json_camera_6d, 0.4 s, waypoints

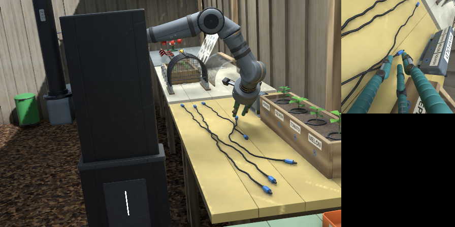R 290 -9 1641, -2 48 88, -15 -87 47, 30. Base. Camera 526, -9 -96 -28
{"arm": {"position": [0.290, -0.009, 1.641], "rotation": [-0.988, 0.127, -0.091, -0.155, -0.868, 0.472], "gripper": 0.030}, "base": [0.000, 0.000, 0.000]}

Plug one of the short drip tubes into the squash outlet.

{"arm": {"position": [0.284, -0.007, 1.660], "rotation": [-0.985, 0.046, 0.164, 0.035, -0.888, 0.458], "gripper": 0.018}, "base": [0.000, 0.000, 0.000]}
